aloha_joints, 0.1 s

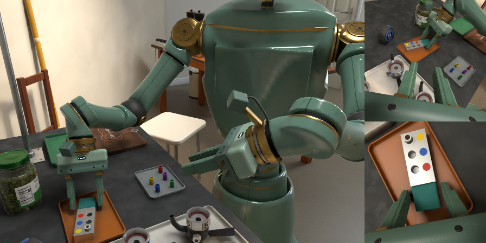R joints 41 29 -7 91 79 -112 -168, 603 -323 25, 35 23 -91, 55 -83 0, 52. L joints 72 5 -34 65 114 -95 154, 621 -53 196, -3 -87 -48, -100 3 1, 26. Torso joints 221. Camera 1059 94 473, -86 -33 -39, -35 94 0
[1.254, 0.088, -0.586, 1.134, 1.991, -1.659, 2.689, 0.24, 0.714, 0.500, -0.117, 1.581, 1.380, -1.955, -2.928, 0.47, 0.221]

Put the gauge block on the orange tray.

[1.254, 0.088, -0.586, 1.136, 1.991, -1.658, 2.690, 0.24, 0.739, 0.550, -0.122, 1.648, 1.486, -2.046, -2.825, 0.47, 0.221]
